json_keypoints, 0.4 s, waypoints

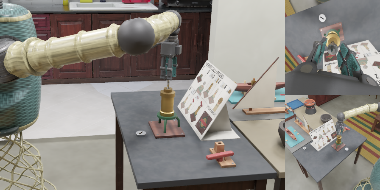R 725 -150 268, 0 0 -100, 65 76 0, 42. Camera 79 -1743 791, 30 89 -34, 95 -31 2
{"arm": {"points": [725.6, -150.1, 387.7, 705.0, -173.1, 267.7, 745.5, -126.3, 267.7]}}

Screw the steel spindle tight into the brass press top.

{"arm": {"points": [726.3, -150.5, 386.8, 729.2, -181.1, 266.7, 722.1, -119.6, 266.9]}}
